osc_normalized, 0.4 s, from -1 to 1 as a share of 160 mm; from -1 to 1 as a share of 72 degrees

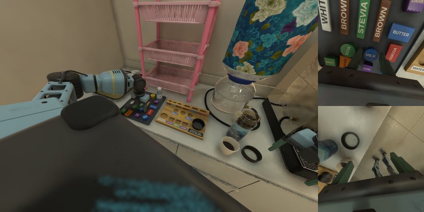R 450 -216 162, 0 0 -100, -56 -83 0, 100. L 409 474 33, -2 1 -100, 24 -97 -2, 46. Base. Head 39 43. Camera 72 52 549, 57 45 -68, 62 -78 0

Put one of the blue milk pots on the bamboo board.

[0.000, 0.000, 0.000, 0.000, 0.000, 0.000, -0.82, 0.001, 0.001, -0.014, 0.000, 0.000, 0.000, 0.18, 0.000, 0.000, 0.000, 0.000, 0.000]
